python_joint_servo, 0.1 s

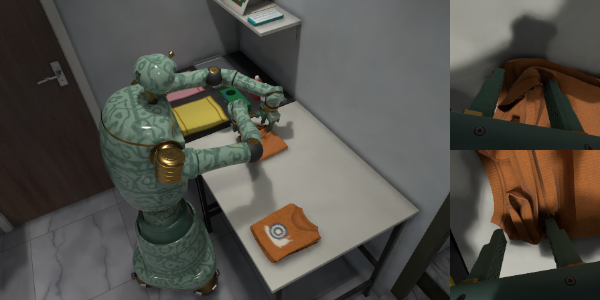R joints 87 1 -92 85 -137 89 54, 475 108 837, 14 20 -97, 11 -98 -18, 48. L joints 98 6 -111 46 -112 103 15, 609 127 836, -12 17 -98, 11 -98 -18, 48. Torso joints 261. Base. Camera 60 -1078 1990, 18 69 -70, 94 -33 -8
right.servo_j([1.517, 0.012, -1.608, 1.480, -2.395, 1.548, 0.949])
right.gripper.move(0.048)
left.servo_j([1.717, 0.097, -1.929, 0.804, -1.961, 1.791, 0.257])
left.gripper.move(0.048)
torso.move(0.261)
base.move(0.000, 0.000, 0.000)

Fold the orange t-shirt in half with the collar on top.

right.servo_j([1.499, 0.020, -1.591, 1.490, -2.400, 1.520, 0.961])
left.servo_j([1.722, 0.077, -1.957, 0.776, -1.968, 1.824, 0.232])
